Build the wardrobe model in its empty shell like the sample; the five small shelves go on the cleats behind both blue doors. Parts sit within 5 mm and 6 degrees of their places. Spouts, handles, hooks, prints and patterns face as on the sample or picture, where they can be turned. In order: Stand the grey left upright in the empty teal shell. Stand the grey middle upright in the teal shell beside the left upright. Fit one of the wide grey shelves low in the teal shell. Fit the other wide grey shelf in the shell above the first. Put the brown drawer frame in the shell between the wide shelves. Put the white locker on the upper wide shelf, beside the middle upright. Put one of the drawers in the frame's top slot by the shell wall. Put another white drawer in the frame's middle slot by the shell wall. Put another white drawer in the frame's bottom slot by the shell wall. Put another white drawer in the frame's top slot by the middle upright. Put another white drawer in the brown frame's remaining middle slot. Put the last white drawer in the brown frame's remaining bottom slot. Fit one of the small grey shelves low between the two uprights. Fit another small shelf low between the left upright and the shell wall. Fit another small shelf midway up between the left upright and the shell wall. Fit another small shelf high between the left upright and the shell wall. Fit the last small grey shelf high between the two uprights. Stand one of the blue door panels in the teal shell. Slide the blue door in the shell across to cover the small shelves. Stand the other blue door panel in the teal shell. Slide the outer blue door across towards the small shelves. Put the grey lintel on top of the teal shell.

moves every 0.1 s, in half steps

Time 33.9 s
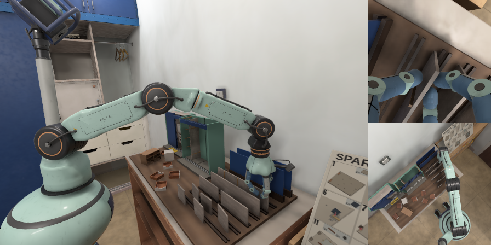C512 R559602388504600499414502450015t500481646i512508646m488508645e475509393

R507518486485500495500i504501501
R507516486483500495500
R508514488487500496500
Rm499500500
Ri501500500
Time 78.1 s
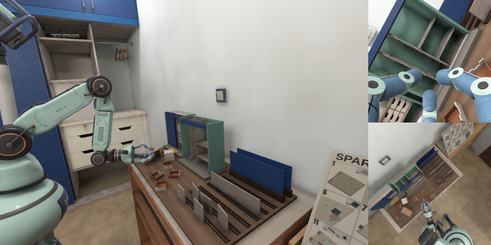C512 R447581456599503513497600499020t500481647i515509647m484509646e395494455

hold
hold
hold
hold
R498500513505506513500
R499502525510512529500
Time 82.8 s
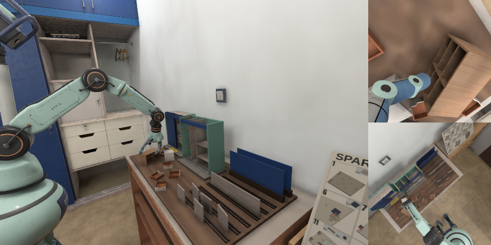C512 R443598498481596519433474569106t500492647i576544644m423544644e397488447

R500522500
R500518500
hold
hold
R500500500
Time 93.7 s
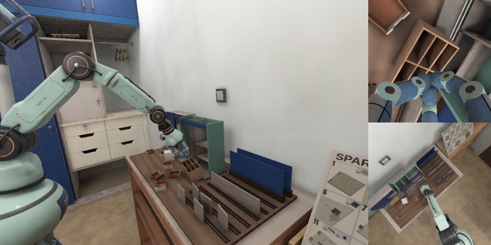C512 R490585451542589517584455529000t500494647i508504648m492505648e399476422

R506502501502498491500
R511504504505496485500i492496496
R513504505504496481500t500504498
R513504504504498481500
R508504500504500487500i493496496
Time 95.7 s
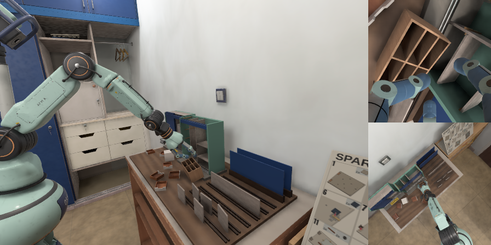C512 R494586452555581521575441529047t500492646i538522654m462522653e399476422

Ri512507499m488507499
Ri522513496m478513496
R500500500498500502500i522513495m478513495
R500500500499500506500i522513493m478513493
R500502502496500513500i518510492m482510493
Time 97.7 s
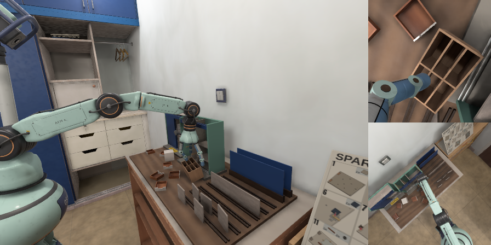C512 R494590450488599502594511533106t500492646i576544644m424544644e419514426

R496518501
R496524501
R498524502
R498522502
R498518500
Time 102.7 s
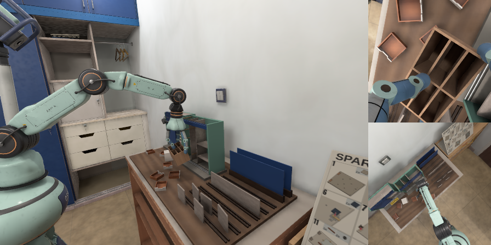C512 R479573452487599502594511533083t500492647i564531649m437530649e406490430

B499531499
B500534500
B500535500
B499536499
B499536499
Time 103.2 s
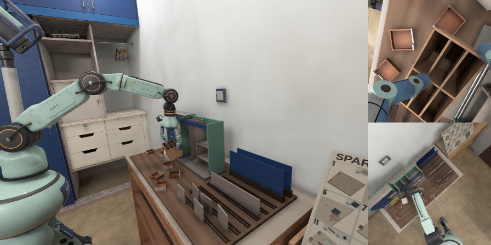C512 R469573468487599502594511533083t500492647i564531649m437530649e396490445

B500536499
B500534499
B500532499
B499529500
B499525500
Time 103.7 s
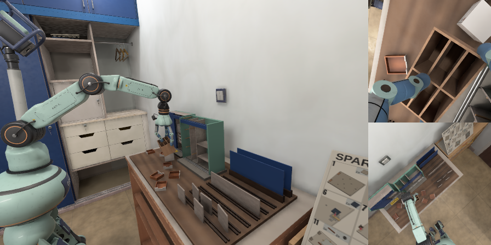C512 R460573483488599502594511532083t500492647i564531649m437530649e387490461

B500520500
B500516499
B500511499
hold
R500500498
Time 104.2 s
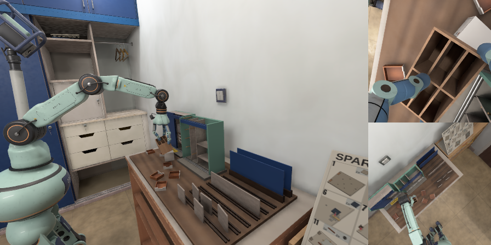C512 R456573488488599502594511532083t500492647i564531649m437530649e383490467

hold
hold
hold
hold
hold
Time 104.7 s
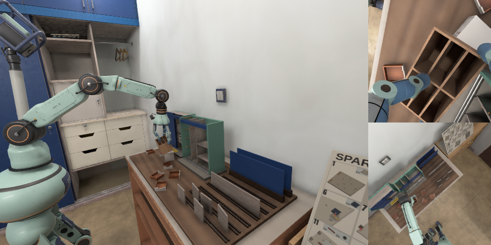C512 R457573488488599502594511532083t500492647i564531649m437530649e383490467

R502500498
R506502491502500491500
R513506481507500482500
R518508470511498473500
R523512463512498469500
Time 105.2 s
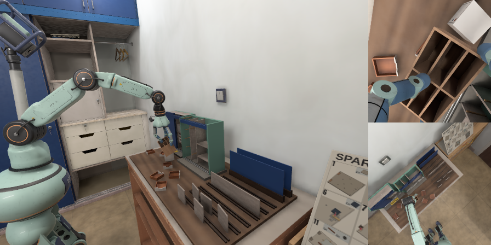C512 R460575483502600507594496533083t500492647i564531649m437530650e380485464

R525512462514498467500
R525514460513498465500
R525514462513498465500
R525514462513500465500
R525514462512500467500
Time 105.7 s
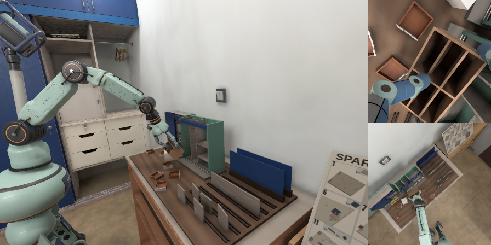C512 R468579473533592520587462531083t500492647i564531649m437530650e374476456

R525514462512498467500
R522512465510498469500
R520512467509500474500
R519510474509500476500
R518510476510498478500
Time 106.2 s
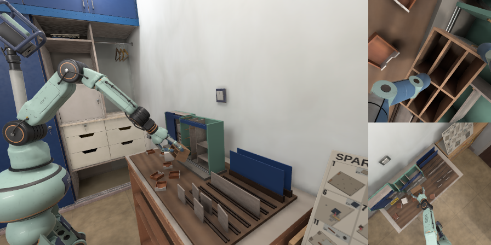C512 R474582465555579528574439527083t500492647i564531649m437530650e375476450

R516510476508498478500
R517510474509498476500
R521512471511498471500
R526512466510500469500
R527514464512500467500
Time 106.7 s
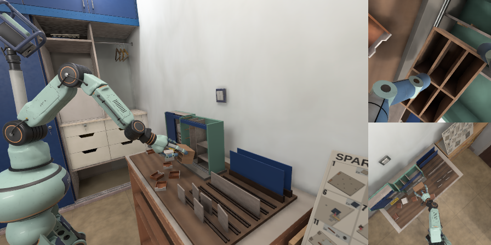C512 R481585457571561535557421522083t500492647i564531649m437530650e379481443

R529514462513498465500
R529516462513498465500
R530516465511500465500
R531514480509500474500
R535512493507500482500
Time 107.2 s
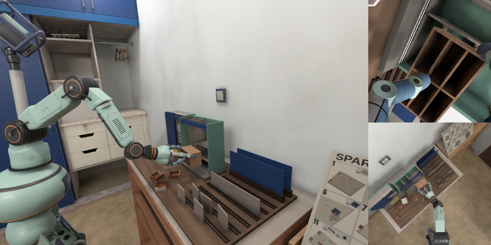C512 R489588449585535541532406514083t500492647i564531649m437530650e387495435

R532508506504500491500
R525506513
R514502509
hold
hold
R500500500500500498500
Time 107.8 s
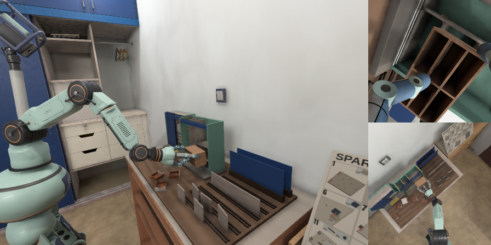C512 R494589451585532541530405512083t500492647i564531649m437530650e390500436

hold
R503502504502500498500
R507504507501500496500t500499500
R512506508503500493500
R514506509
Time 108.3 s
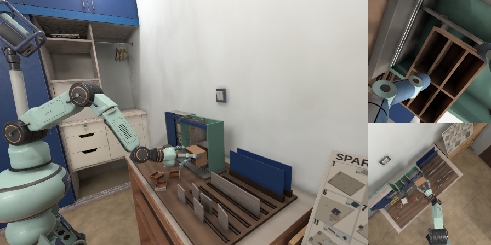C512 R496590452586529541527404512083t500492646i564531649m437530650e391503436

R512504510501500496500
R512500508
R507500505
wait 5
R500498498
hold
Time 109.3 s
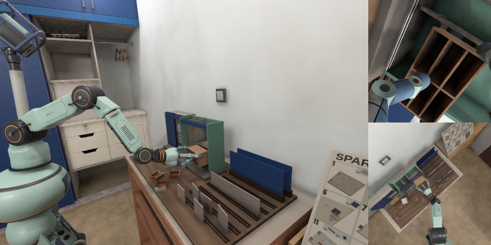C512 R498591454587527541525404511083t500492646i564531649m437530650e392505437

hold
hold
R504500501
R507500505502502502500
R505500507
R504500507
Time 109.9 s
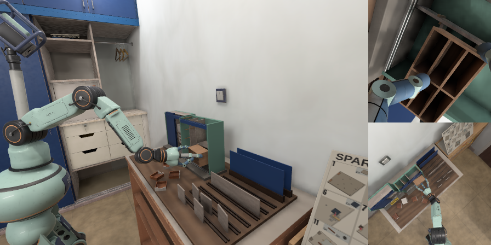C512 R499591455587528541526404510083t500492646i564531649m437530650e392505438

R505500507498498502500
R507498507
R509496504498498502500
R509498504498498502500t500501501
R509498504498498502500
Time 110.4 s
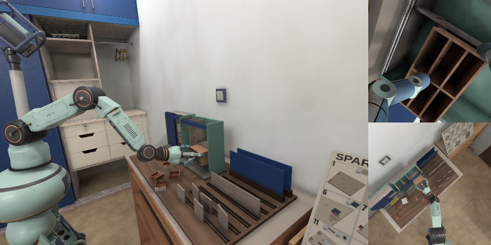C512 R502591456585531542528405512083t500492647i564531649m437530650e392506439

R511496504498498502500
R511496504498498502500t500501500
R511496504498498502500t500501499
R511496504498498502500t500501498
R511498504
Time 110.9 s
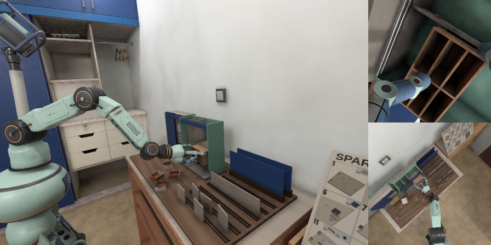C512 R505590457584534543531406514083t500493646i564531649m437530650e393507439

R509498504500500502500
R507498503
Rt500499501
Rt500498502
Rt500497503
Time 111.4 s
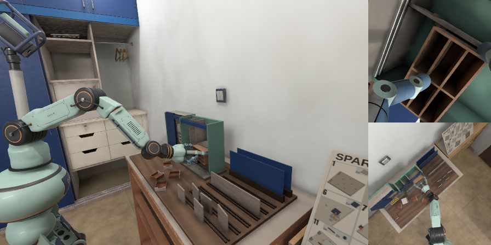C512 R506590458584534543531406514083t500492647i564531649m437529650e393507439

Rt500497503
Ri503502501m497502501
Rt500499500i513508496m488507497
Rt500502497i521513489m479513490
Ri520513488m480514489
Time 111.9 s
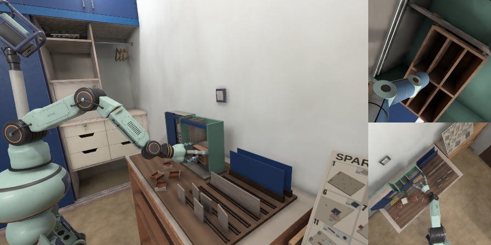C512 R506590458584534543531406514105t500491647i579539644m424537645e393507439

R500502500t500502498i519513486m481514487
Ri511510491m487512489
Rt500500501i504507495m493508493
Rm498505497
hold
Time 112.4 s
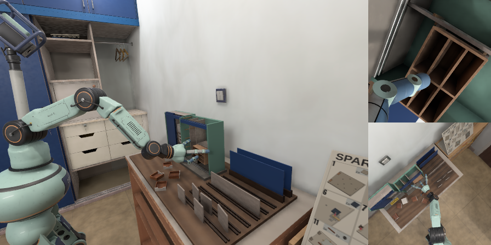C512 R506590458584534543531406514128t500492647i591552634m409552634e393507439

hold
hold
Rt500501499
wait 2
R504500501t500501499
R506500501
R507500503t500501499
R509500502
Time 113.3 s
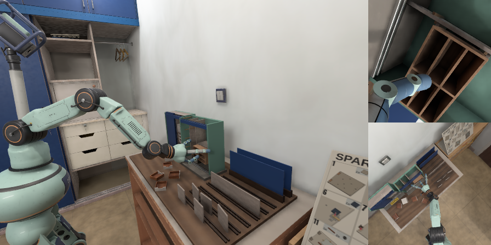C512 R507590458584534543531406514127t500494645i591552633m409552634e393508439

R509502502
R509500502
R509500502
R507500503t500501499
R504500501
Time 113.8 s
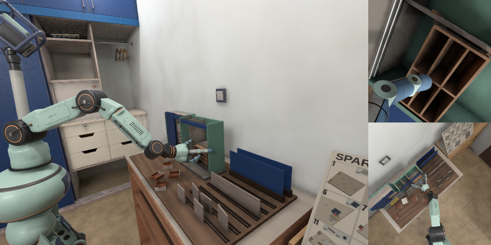C512 R509590459584534543531406514127t500494645i591552633m409552634e394510440

Rt500500501
Rt500499501
hold
Rt500499501
R498500498
R489498494
R477496486
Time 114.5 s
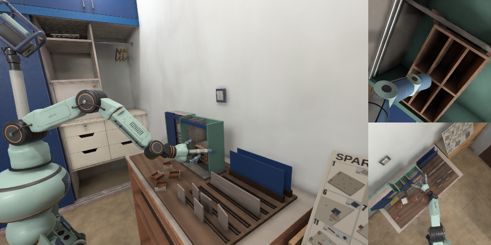C512 R508590458584534543531406514128t500493646i591552633m409552634e394509440

R464494481
R455492480501496504500
R455484499505490515500
R455480519509484525500
R451484542509480537500
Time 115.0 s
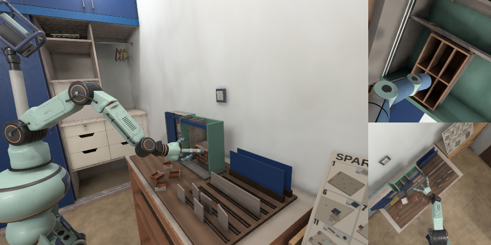C512 R497587457577540549539409513128t500493646i591552633m409552634e390499437

R451492559509478547500
R450496567504480550500
R448500567498484551500
R448502567490490551500
R449504569484494550500
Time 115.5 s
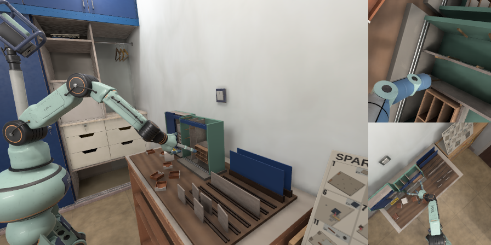C512 R482587475544567560573434519128t500493646i591552633m409552634e386492443

R447504574477498547500
R446504574471504540500
R445506572465512529500
R441506573462516522500
R442506569461520510500
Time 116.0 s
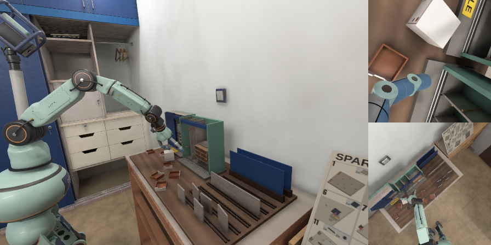C512 R466589494521591535591469527128t500493646i591552633m409552634e381485461

R446506564465522497500
R453504558473520487500
R457504551480518480500
R465512540487514478500
R473520530494510481500
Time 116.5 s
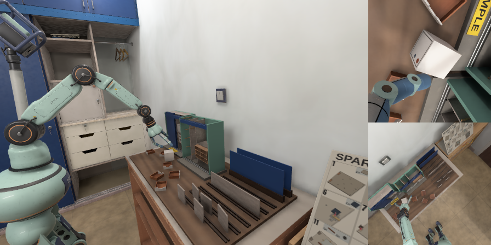C512 R454591507536593509591463518128t500493646i591552633m409552634e370478476

R485530515500506490500
R493532507501502496500
R500522500
hold
hold
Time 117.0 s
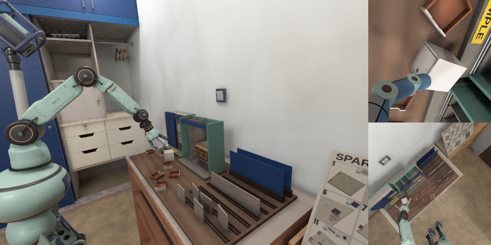C512 R452597509541591507589458516128t500493646i591552633m409552634e370480478

hold
Ri489494508m511494508
Ri482490511m517490511
Ri479489513m520488513
Ri480489510m519489510
Ri483490506m516491506
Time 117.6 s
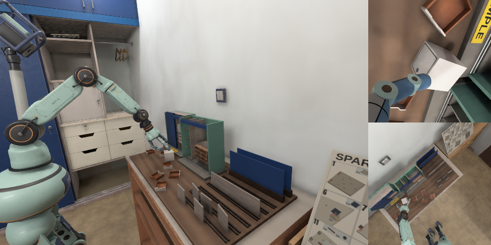C512 R452597509541591507589458516098t500493646i571541646m428541646e370480478

Rt500499500
Ri491495501m508496501
Ri492495500m507496500
Ri492496500m507496500
Ri492496499m507496499
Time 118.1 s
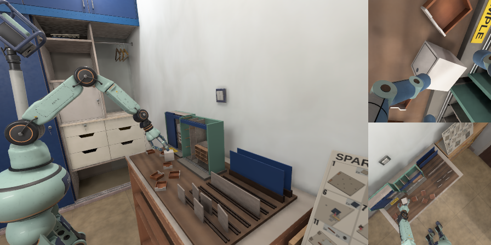C512 R452597509541591507589458516074t500493646i555531649m444533649e370480478

Ri493496499m507496499
Ri493496499m507496499
R500502500i494496498m507496498
R500514500m506496498
R500528502
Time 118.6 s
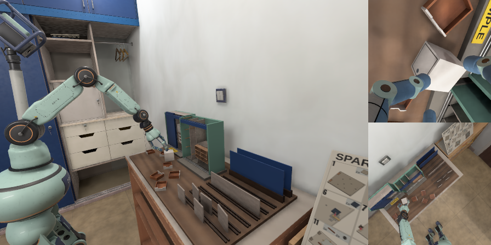C512 R452598509541591507589458516058t500493646i544526647m454526647e371480478

R502538502
R502540502
R500534500
R498530500
R500524500
